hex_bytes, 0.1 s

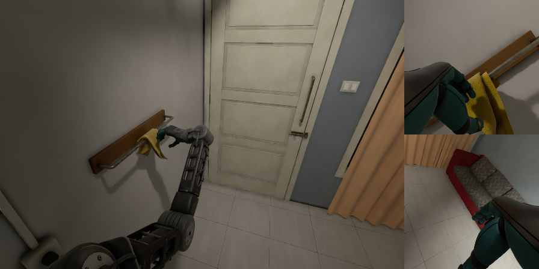R 394 453 -249, 0 100 0, 96 0 27, 96, tips 15 -12 123, 21 106 124, 4 106 125, -13 107 122. L -170 453 757, -55 79 28, 71 62 -35, 37, tips 15 -21 124, 21 -73 125, 4 -73 125, -12 -73 122. Base. Head 74 29. Camera 1678, 0 48 88, 100 0 0

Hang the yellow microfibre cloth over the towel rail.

8008008008008008000008008008008008008008008008008008008007FC8177418138188139C7800800800800800800800800800800800800800800800800800
